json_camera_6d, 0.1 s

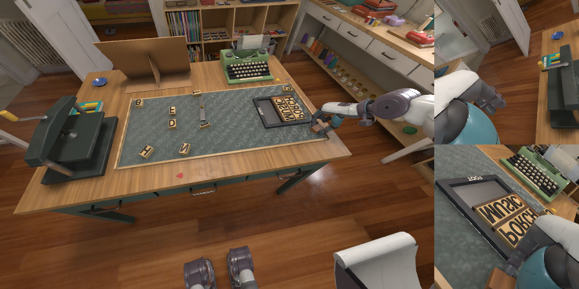R 482 -84 686, 0 54 84, -47 -74 48, 12, tips 22 36 153, 23 83 155, 9 54 88. L -598 79 151, 0 55 84, 67 63 -40, 119, tips 22 14 152, 30 -130 154, 6 -130 154. Base. Camera 565, 0 -54 -84
{"right": {"position": [0.482, -0.084, 0.686], "rotation": [-0.881, 0.397, -0.256, -0.473, -0.741, 0.477], "gripper": 0.012, "thumb": [0.022, 0.036, 0.153], "index": [0.023, 0.083, 0.155], "middle": [0.009, 0.054, 0.088]}, "left": {"position": [-0.598, 0.079, 0.151], "rotation": [0.746, -0.556, 0.366, 0.665, 0.627, -0.404], "gripper": 0.119, "thumb": [0.022, 0.014, 0.152], "index": [0.030, -0.130, 0.154], "middle": [0.006, -0.130, 0.154]}, "base": [0.000, 0.000, 0.000]}

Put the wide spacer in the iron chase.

{"right": {"position": [0.482, -0.090, 0.676], "rotation": [-0.881, 0.397, -0.256, -0.473, -0.741, 0.476], "gripper": 0.000, "thumb": [0.023, 0.047, 0.150], "index": [0.025, 0.071, 0.152], "middle": [0.009, 0.054, 0.084]}, "left": {"position": [-0.598, 0.079, 0.151], "rotation": [0.746, -0.556, 0.366, 0.665, 0.628, -0.404], "gripper": 0.119, "thumb": [0.022, 0.014, 0.152], "index": [0.030, -0.130, 0.154], "middle": [0.006, -0.130, 0.154]}, "base": [0.000, 0.000, 0.000]}
